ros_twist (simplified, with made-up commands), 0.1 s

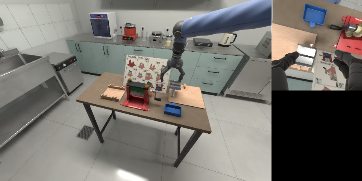R 867 -252 181, 0 1 -100, 8 100 1, 114, tips 0 -69 177, 15 67 178, -15 67 178. Base. Head 2 39. Camera 143 -3 649, 77 3 -63, 4 -100 0

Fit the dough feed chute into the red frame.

twist: {linear: {x: 0.021, y: -0.046, z: 0.002}, angular: {x: 0.00, y: 0.00, z: 1.08}}
gripper: {position: 0.114}
thumb: {thumb_x: 0.000, thumb_y: 0.000, thumb_z: 0.000}
index: {index_x: 0.000, index_y: 0.000, index_z: 0.000}
middle: {middle_x: 0.000, middle_y: 0.000, middle_z: 0.000}
cmd_vel: {linear: {x: 0.000, y: 0.000}, angular: {z: 0.00}}
head: {pan: 0.00, tilt: 0.00}
